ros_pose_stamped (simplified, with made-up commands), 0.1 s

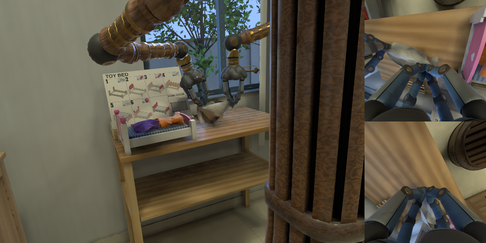R 617 -181 896, 0 0 -100, -18 98 0, 4, tips 0 -9 179, 8 2 179, 1 14 179, -10 -1 179. L 677 -25 900, -1 -34 -94, -69 69 -24, 4, tips 0 12 180, 11 3 180, -2 -11 181, -12 -2 182. Base. Camera -446 514 1144, 90 -34 -26, -37 -92 -8
right_pose: {position: {x: 0.6166, y: -0.1807, z: 0.8959}, orientation: {x: -0.089, y: 0.996, z: -0.002, w: 0.001}}
right_gripper: {position: 0.0036}
right_thumb: {thumb_x: 0.0000, thumb_y: -0.0094, thumb_z: 0.1790}
right_index: {index_x: 0.0078, index_y: 0.0016, index_z: 0.1789}
right_middle: {middle_x: 0.0015, middle_y: 0.0137, middle_z: 0.1795}
right_ring: {ring_x: -0.0104, ring_y: -0.0011, ring_z: 0.1792}
left_pose: {position: {x: 0.6768, y: -0.0248, z: 0.8997}, orientation: {x: 0.364, y: -0.915, z: 0.158, w: 0.068}}
left_gripper: {position: 0.0038}
left_thumb: {thumb_x: 0.0000, thumb_y: 0.0120, thumb_z: 0.1801}
left_index: {index_x: 0.0113, index_y: 0.0028, index_z: 0.1803}
left_middle: {middle_x: -0.0021, middle_y: -0.0113, middle_z: 0.1808}
left_ring: {ring_x: -0.0120, ring_y: -0.0015, ring_z: 0.1825}
base: {forward: 0.0000, left: 0.0000, turn_left: 0.000}

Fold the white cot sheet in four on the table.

right_pose: {position: {x: 0.6208, y: -0.1918, z: 0.9179}, orientation: {x: -0.102, y: 0.995, z: -0.001, w: 0.000}}
right_gripper: {position: 0.0000}
right_thumb: {thumb_x: 0.0000, thumb_y: 0.0114, thumb_z: 0.1655}
right_index: {index_x: -0.0213, index_y: 0.0005, index_z: 0.1572}
right_middle: {middle_x: -0.0004, middle_y: -0.0171, middle_z: 0.1585}
right_ring: {ring_x: 0.0193, ring_y: -0.0002, ring_z: 0.1574}
left_pose: {position: {x: 0.6739, y: -0.0309, z: 0.9217}, orientation: {x: 0.365, y: -0.917, z: 0.149, w: 0.067}}
left_gripper: {position: 0.0000}
left_thumb: {thumb_x: 0.0000, thumb_y: -0.0003, thumb_z: 0.1730}
left_index: {index_x: -0.0055, index_y: -0.0001, index_z: 0.1707}
left_middle: {middle_x: -0.0004, middle_y: 0.0070, middle_z: 0.1704}
left_ring: {ring_x: 0.0092, ring_y: -0.0004, ring_z: 0.1704}
